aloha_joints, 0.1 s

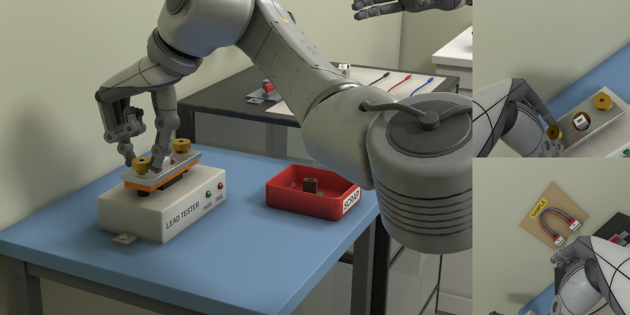R joints 11 43 9 130 61 -53 92, 611 -289 230, 34 93 -11, 92 -35 -14, 104, tips 9 -10 133, 25 112 135, 7 113 135, -11 113 131. L joints 61 40 -45 84 45 -75 41, 809 200 95, 1 0 -100, -99 11 -1, 13, tips 15 -30 134, 17 -68 135, 7 -49 68, -11 -47 60. Torso joints 639. Camera 343 1008 443, 36 -86 -35, -92 -38 -1
[1.069, 0.693, -0.791, 1.467, 0.786, -1.309, 0.724, 0.12, 0.015, -0.030, 0.134, 0.017, -0.068, 0.135, 0.007, -0.049, 0.068, -0.011, -0.047, 0.060, 0.195, 0.743, 0.153, 2.272, 1.057, -0.922, 1.609, 1.00, 0.009, -0.010, 0.133, 0.025, 0.112, 0.135, 0.007, 0.113, 0.135, -0.011, 0.113, 0.131, 0.639]

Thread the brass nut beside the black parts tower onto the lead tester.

[1.065, 0.698, -0.788, 1.467, 0.788, -1.307, 0.720, 0.11, 0.015, -0.030, 0.134, 0.017, -0.068, 0.135, 0.007, -0.048, 0.068, -0.011, -0.046, 0.061, 0.195, 0.743, 0.153, 2.273, 1.056, -0.923, 1.610, 1.00, 0.009, -0.010, 0.133, 0.025, 0.112, 0.135, 0.007, 0.113, 0.135, -0.011, 0.113, 0.131, 0.639]
